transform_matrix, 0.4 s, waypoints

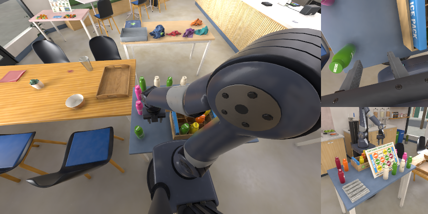R 277 148 1042, 0 -1 -100, -2 -100 1, 52. Base. Head -6 57. Camera 9 146 1602, 54 -6 -84, -11 -99 0
matrix: 1.000 -0.017 -0.003 0.277 -0.017 -1.000 -0.012 0.148 -0.002 0.012 -1.000 1.042; gripper: 0.052
base: 0.000 0.000 0.000
head: -0.108 0.999

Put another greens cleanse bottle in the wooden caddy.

matrix: 1.000 -0.017 -0.005 0.266 -0.017 -1.000 -0.001 0.258 -0.005 0.001 -1.000 1.031
head: -0.109 0.998
